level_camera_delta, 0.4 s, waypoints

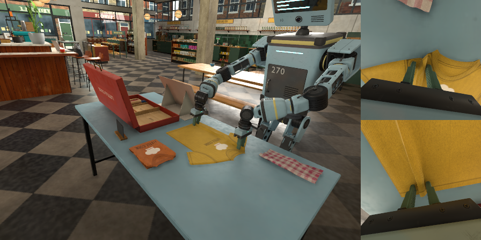R 135 573 1217, -10 99 10, -76 -1 -65, 27. L 372 574 930, 0 100 0, -76 0 -65, 27. Base. Camera 588, 2 41 91, 100 -4 0

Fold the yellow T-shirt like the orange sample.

R500504501500500500491 L501504500500500499491 B500500500
